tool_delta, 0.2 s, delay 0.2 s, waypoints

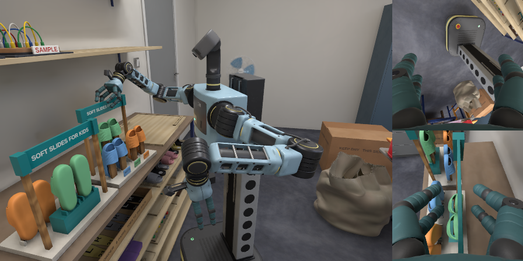R -429 266 1050, -27 60 -75, -95 -1 33, 45, tips 19 -31 131, 19 30 131, -19 30 131, -19 -30 131. L 2 456 565, 3 92 39, -32 -36 88, 112, tips 19 66 131, 19 -66 131, -19 -66 131, -19 66 131. Base. Camera 594, -1 37 93, 100 2 0

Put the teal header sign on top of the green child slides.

R520493463500500500509t500495500i500506500m500506500r500494500 L501500500 B500500500
